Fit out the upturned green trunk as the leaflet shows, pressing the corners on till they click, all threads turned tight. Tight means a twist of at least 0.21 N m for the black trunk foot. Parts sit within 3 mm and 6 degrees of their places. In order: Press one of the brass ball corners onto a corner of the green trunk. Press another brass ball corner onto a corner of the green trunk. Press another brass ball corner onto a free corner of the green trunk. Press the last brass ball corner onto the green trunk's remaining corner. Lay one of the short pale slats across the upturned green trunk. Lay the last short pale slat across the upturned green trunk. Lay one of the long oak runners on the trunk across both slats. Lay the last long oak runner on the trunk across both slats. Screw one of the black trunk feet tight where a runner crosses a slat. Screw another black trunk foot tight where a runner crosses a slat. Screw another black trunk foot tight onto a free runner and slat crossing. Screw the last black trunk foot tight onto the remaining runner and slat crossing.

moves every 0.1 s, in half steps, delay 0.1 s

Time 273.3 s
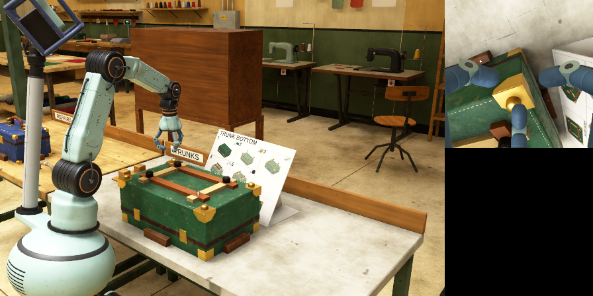C518 R444641688500600499600500499045t500470632i527515632m474516633e402547620

R509518541502464499500
R509520541500464500500
R509522541501464502500
R509524539501464502500
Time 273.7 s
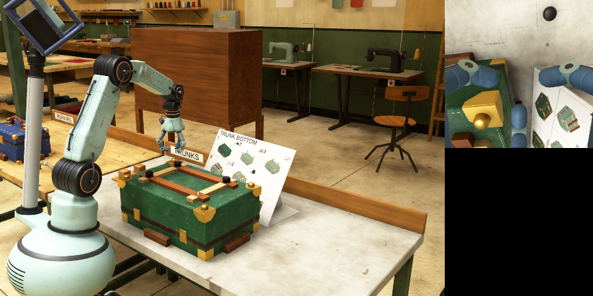C518 R446645697500600500596500527045t500470632i527515632m474516633e406552627

R508524537502464499500
R508526535502464499500
R507530533500464500500
R507534533500464500500
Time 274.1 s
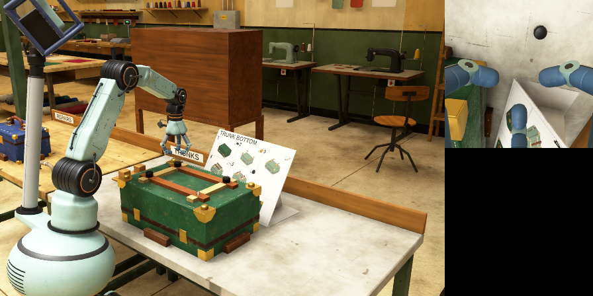C518 R448651705500600500585501552045t500470632i527515632m474516633e410557635

R507534531502464499500
R506536528502464499500
R505538526500464500500
R504542522500464500500
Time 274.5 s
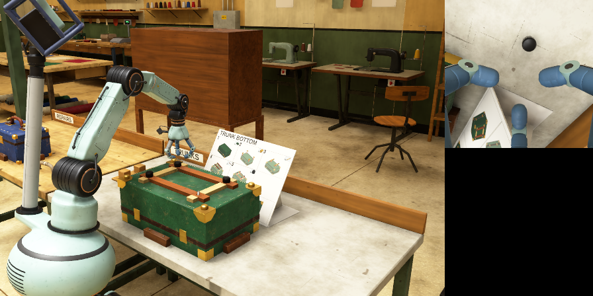C518 R449659711500600499567501574045t500470632i527515632m474516633e412563641

R504544515502464499500
R503546512502464499500
R503548510500466500500
R502552506500468500500
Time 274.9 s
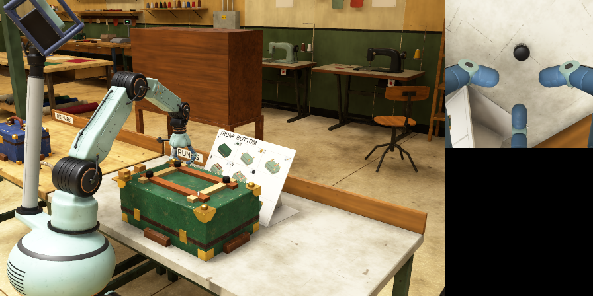C518 R450670715500600500545500589045t500470632i527515632m474516633e414569646

R501542502500476500500
R501518502
hold
hold
